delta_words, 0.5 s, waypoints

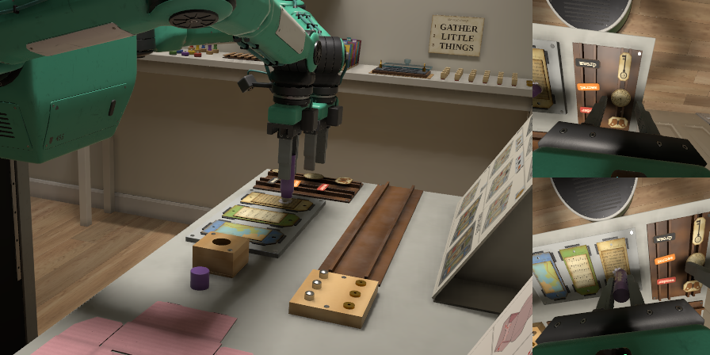R 52 330 1144, 0 100 0, 34 0 94, 23. L 113 352 1296, 0 100 0, 40 0 91, 52. Base. Camera 393, 1 29 96, 100 -5 0

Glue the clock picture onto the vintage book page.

R right 1 down 3 near 2 tipaway 0 close 11 L near 2 tipaway 0 B500500500
